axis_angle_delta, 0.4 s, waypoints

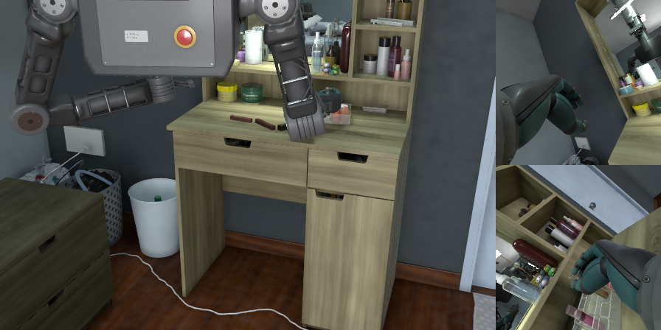R 647 -413 861, 100 4 2, 4 -100 0, 10, tips 15 34 124, 24 58 125, 6 59 125, -10 43 56. L 443 103 955, 80 7 -60, -56 -31 -77, 32, tips 15 -23 124, 24 -70 126, 7 -70 125, -10 -40 66. Base. Camera -1292 -291 1417, 92 7 -40, 8 -100 0

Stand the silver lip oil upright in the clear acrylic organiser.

right position: 0.0 0.0 -0.4; gripper: 0.0; thumb: 0.2 2.2 -0.8; index: -0.2 -1.0 -0.4; middle: -0.1 -1.0 -0.4; ring: 0.0 0.0 0.0
left position: 0.0 0.0 0.0; gripper: 3.3; thumb: 0.0 0.1 0.0; index: -0.1 -0.1 0.0; middle: 0.0 -0.1 0.1; ring: 0.0 0.0 0.0
base: 0.0 0.0 0.0
